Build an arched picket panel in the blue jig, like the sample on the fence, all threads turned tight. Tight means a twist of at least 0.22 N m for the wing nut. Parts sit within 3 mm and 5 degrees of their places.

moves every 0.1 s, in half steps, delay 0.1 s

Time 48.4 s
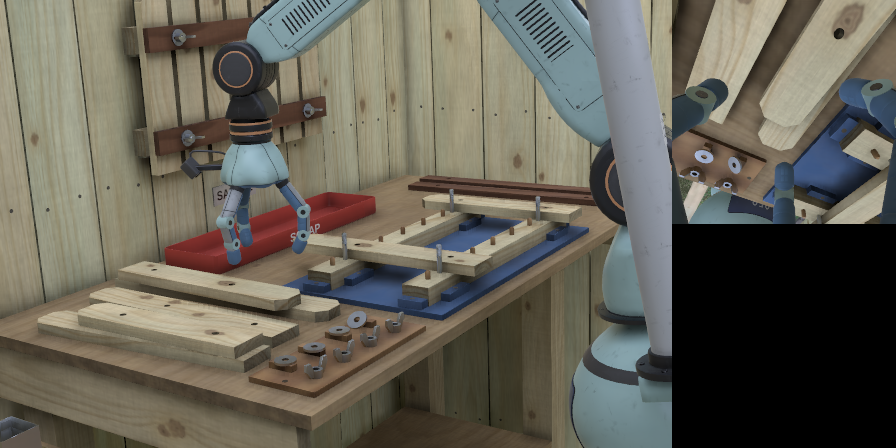C514 R459590588500600500556500583091t500446647i547527647m454527646e532490570

R400506423
R415522436498500502500
R432542449
R458550469
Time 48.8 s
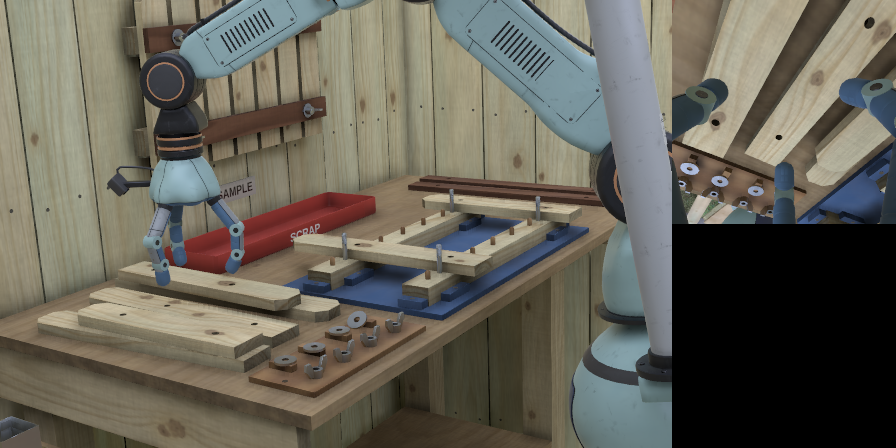C514 R439593572500600500556501583091t500446647i547527647m454527646e518502565

R481546485
R496530496
R500510500
hold
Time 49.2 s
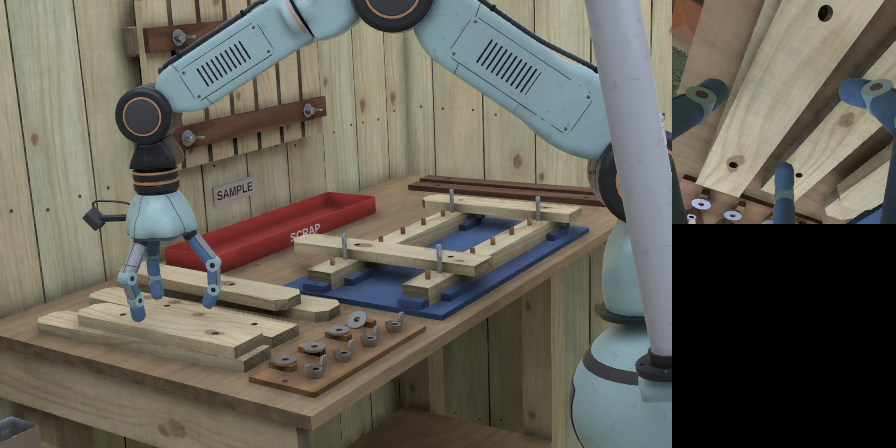C514 R435601569499600499556501583091t500446647i547527647m454527646e515506564

hold
R500514500500498500500
R500528500
R500530500
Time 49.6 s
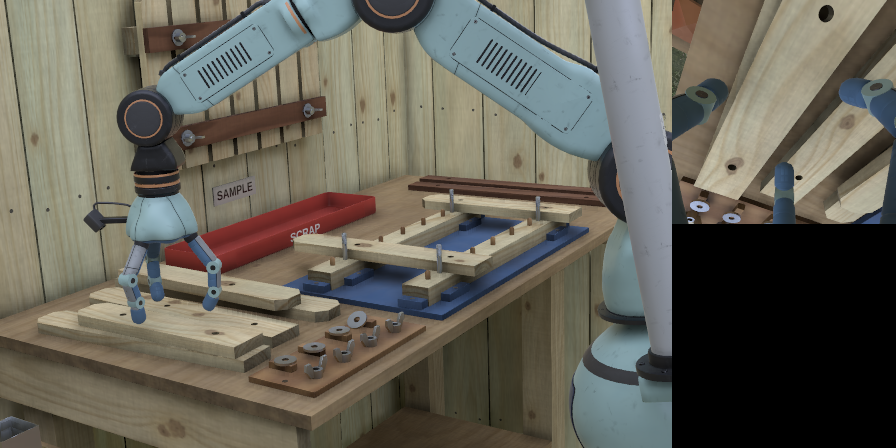C514 R435604569499600499556501583091t500446647i547527647m454527646e514507564

R500524500t500505500i495498500m504497500
R500514500
Rt500505500i496498500m504497500
Rt500501500m502499500
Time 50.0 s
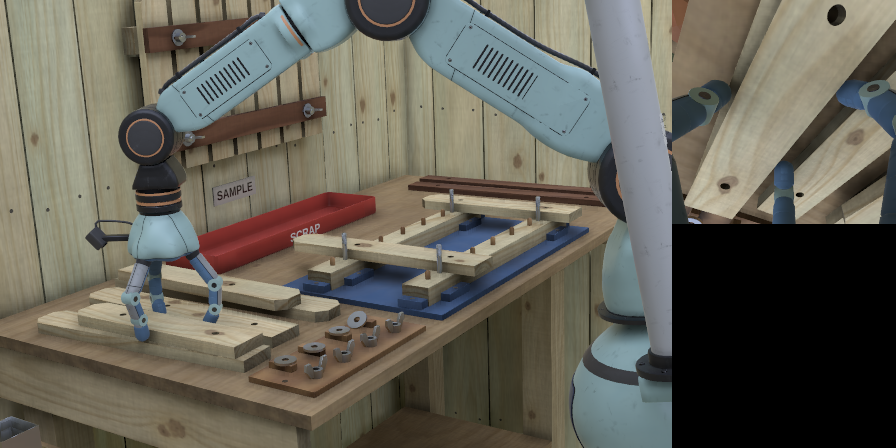C514 R435608569499600499556501583084t500450647i543525647m457525646e513508565

R500500500t500505500i494496500m507496500
Rt500510499i487492498m513493498
Rt500515497i482489496m518490496
Rt500508499i493495499m507495499
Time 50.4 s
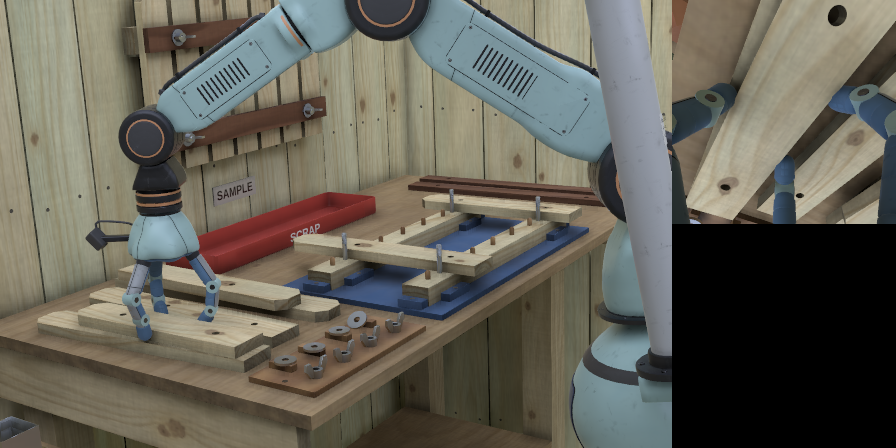C514 R435608569499600499556501583068t500453647i533522646m467522645e513508565

Rt500509499i499495500m500495500
Rt500514498i497492499m502491499
Rt500513498i492492498m508492498
R500498500t500518497i487489496m513490496
R500494500
R500478500t500519497i491489497m509490497
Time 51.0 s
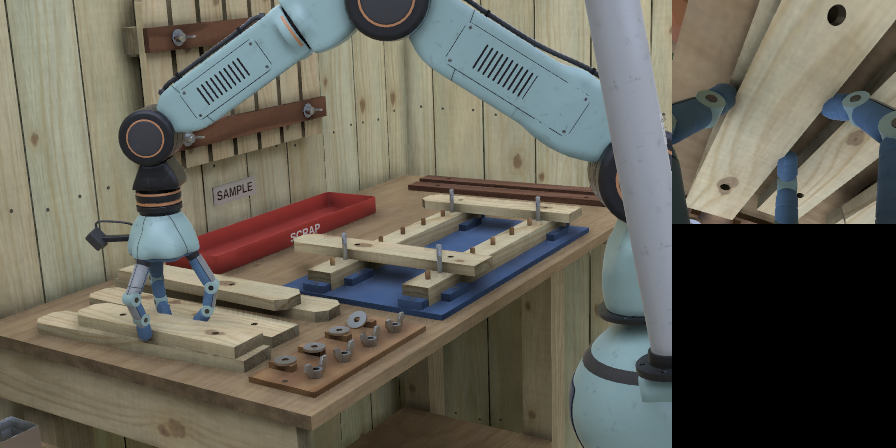C514 R435608569499600499556501583061t500454647i528521645m472522645e513508565

R502460502t500518497i495490498m505489498
R513440507
R527428516i496489498m504488498
R559434534
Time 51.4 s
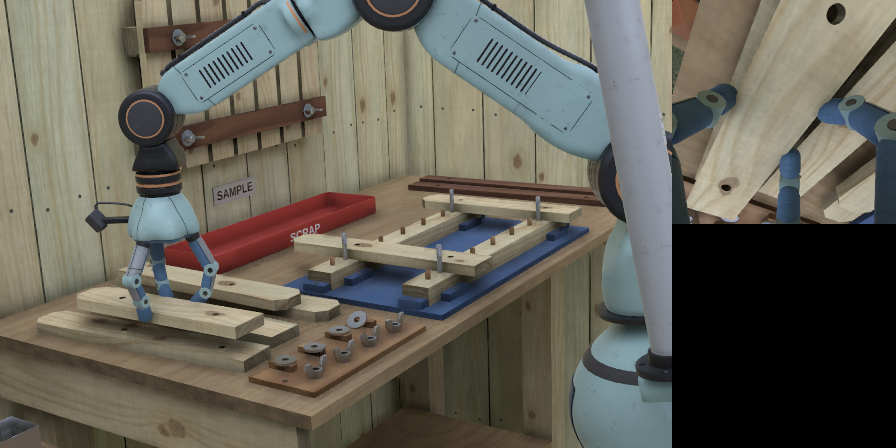C514 R437598570499600499556501583060t500454647i526521645m474521645e519501565

R588452552i496488498m503487498
R603472561
R609490564500502498500i497487498
R611498564i493490497m507491497
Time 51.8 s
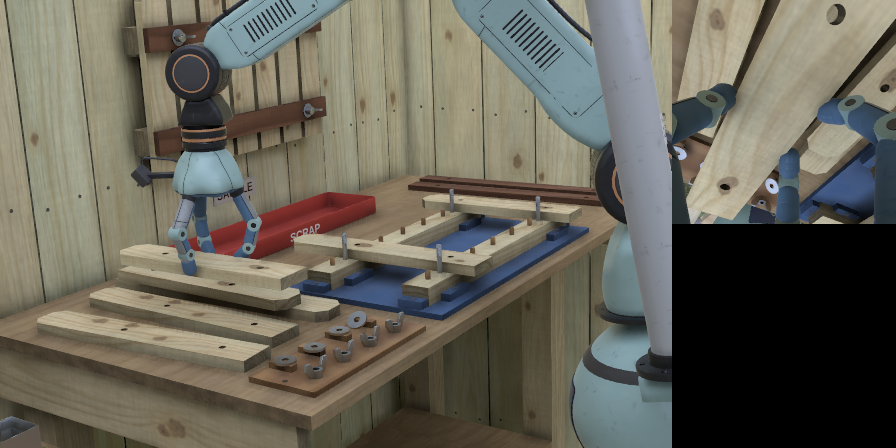C514 R456589582498600499556502583060t500453647i526521645m473521645e535488569

R611498564
R611498562500502500500
R613498564
R611498564
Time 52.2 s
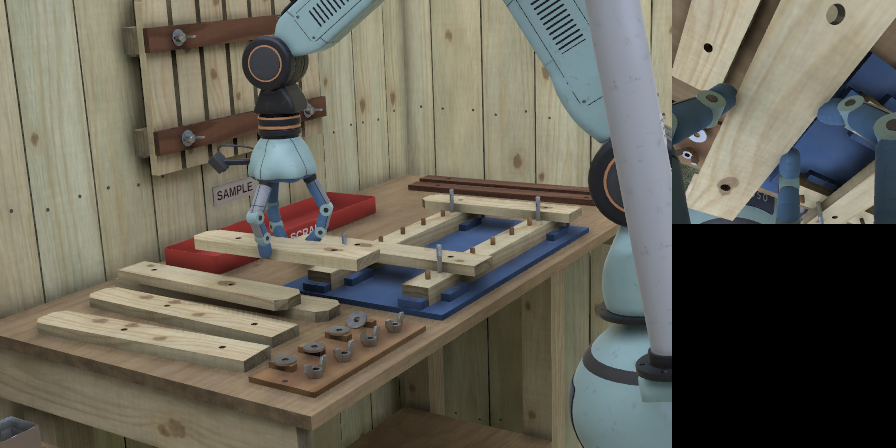C514 R481589596498600499557502582059t500454647i526521645m474521645e551479570

R605502562
R592514555
R573528543
R546540525
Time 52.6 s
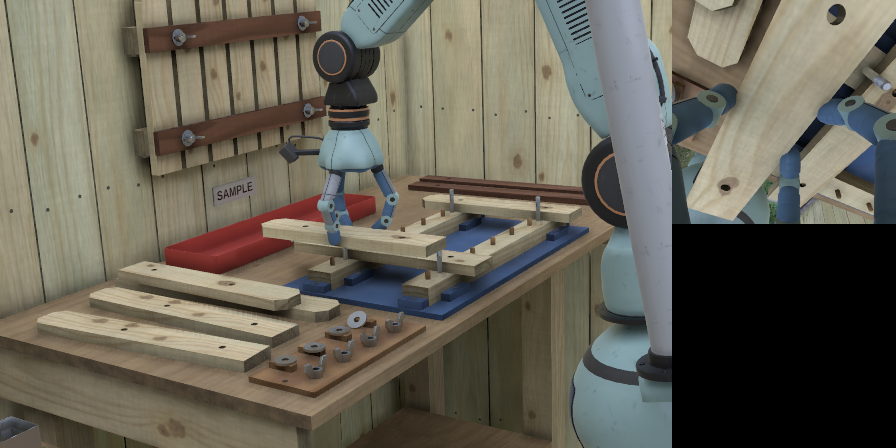C514 R502591609498600499557502582059t500454647i526521645m474521645e559476570

R519540511
R504524504i494489497m506489498
hold
hold
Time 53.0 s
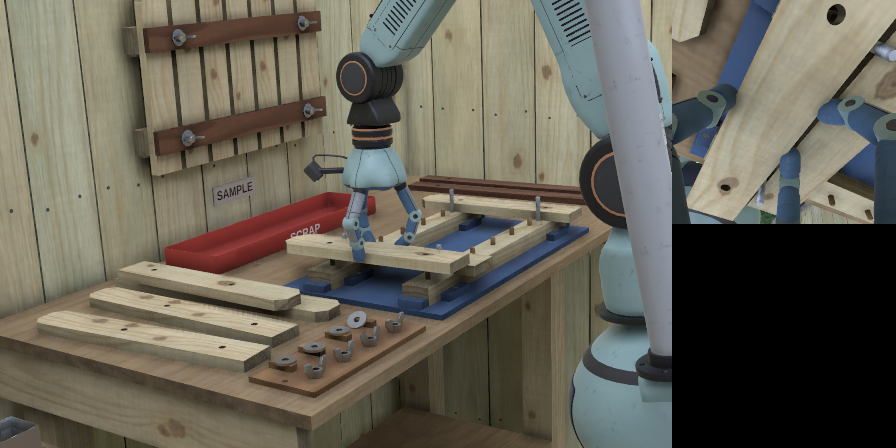C514 R506598611499600499557502582059t500454647i526521645m474521645e557477572

hold
R500500500500502500500
R502504504
R504506506
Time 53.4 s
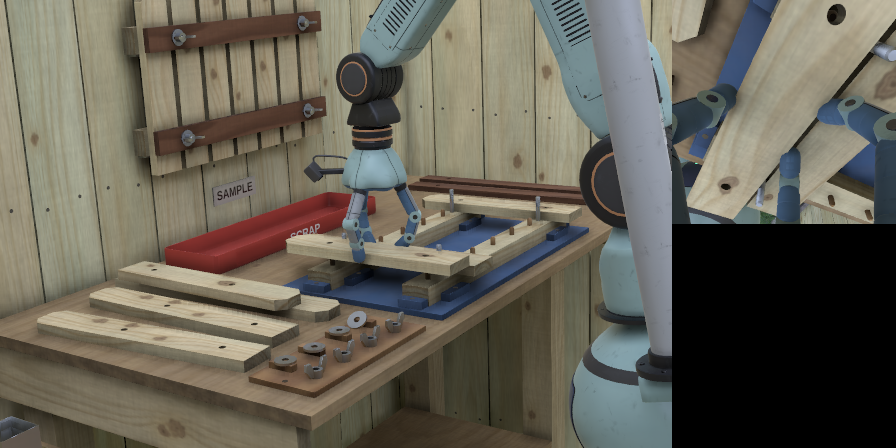C514 R507598611499600499558501582059t500454647i526521645m474521645e557477572

R504506504
R502506500
R500506500
R500506500
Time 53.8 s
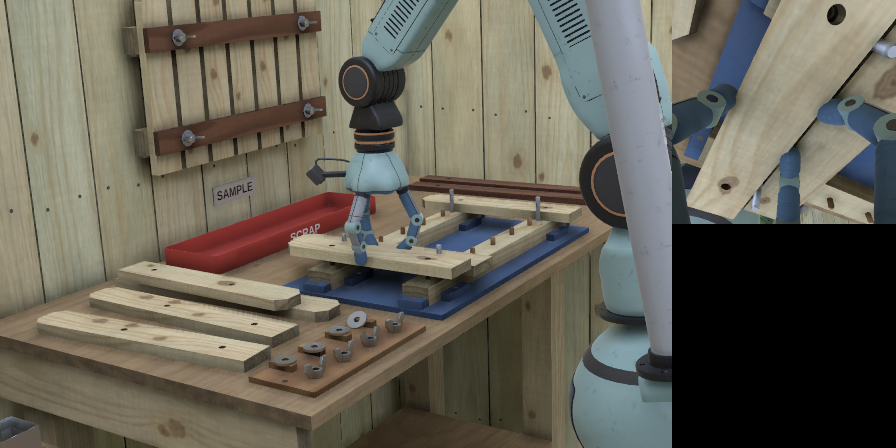C514 R507600612499600499558501582059t500454647i526521645m474521645e556478573

R500506500
R500506500
hold
hold
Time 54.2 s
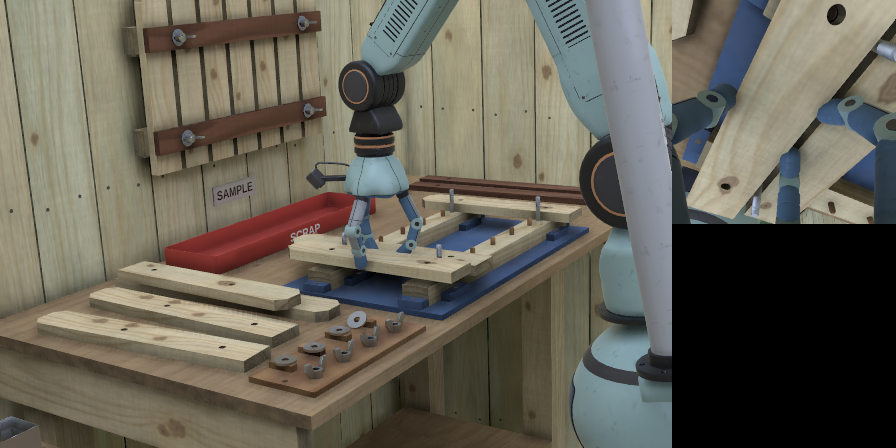C514 R507601612499600499558501582059t500454647i525521645m474521645e556478573

hold
Rt500509499i497495499m503494499
Rt500501500i499500500m500500501
Rt500498500i502501500m498501500
Rt500498500i503502500m497502500
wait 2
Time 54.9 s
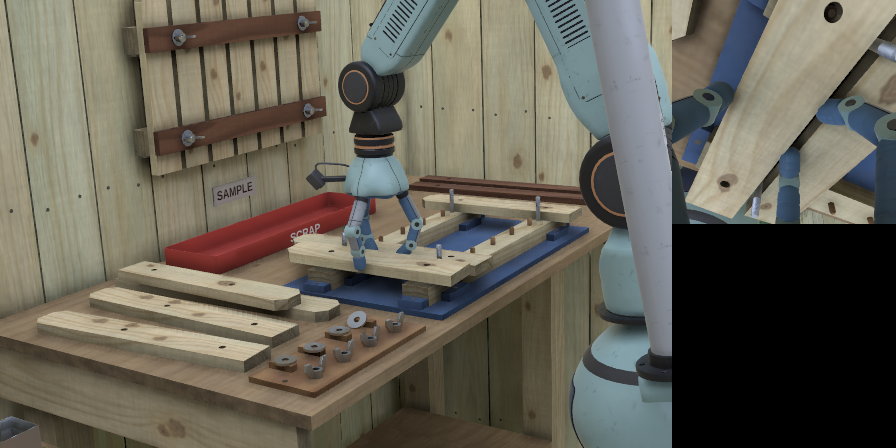C514 R507601612499600499558501582062t500450647i526521645m473521645e556478573

R500494500t500503500
R500478500t500505500i502502501m498502501
R490462501500498500500t500495500i516507501m484507501
R474450502500494500500i517505501m483506501
